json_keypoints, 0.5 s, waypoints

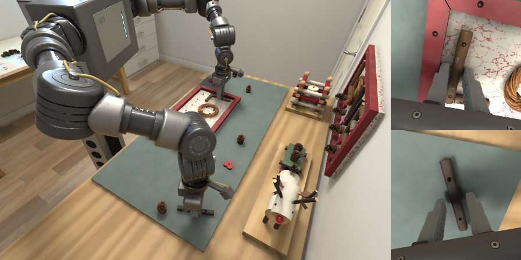R 556 -482 40, 0 0 -100, 6 -100 0, 29. L 555 122 44, 0 0 -100, -33 -94 0, 20. Base. Camera 619 -780 630, -15 72 -68, 98 21 0
{"right": {"points": [556.2, -481.9, 159.8, 554.7, -457.5, 39.8, 557.5, -506.6, 39.9]}, "left": {"points": [555.0, 122.5, 164.0, 548.7, 103.1, 44.0, 561.9, 141.0, 43.9]}, "base": [0.0, 0.0, 0.000]}

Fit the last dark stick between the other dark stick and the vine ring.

{"right": {"points": [555.6, -481.9, 146.7, 555.2, -471.7, 26.7, 556.6, -492.7, 26.8]}, "left": {"points": [567.5, 182.4, 211.5, 556.3, 151.5, 91.6, 578.3, 212.8, 91.4]}}
